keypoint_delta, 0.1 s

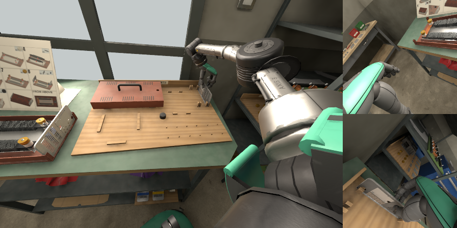R 231 356 616, 5 98 -19, 99 -2 16, 10, tips 15 34 124, 24 59 125, 6 59 125, -10 40 66, -22 39 60. L -524 281 -76, 0 100 -1, 92 -1 -40, 96, tips 15 12 123, 21 -106 124, 4 -106 125, -13 -107 122, -28 -104 102. Base. Head -35 37. Camera 447, 6 70 71, 100 -9 0

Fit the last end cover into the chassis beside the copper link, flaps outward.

R500503500508499501492499499t500505500i500495500m500495500r500500500l500500500 L500500500 B500500500
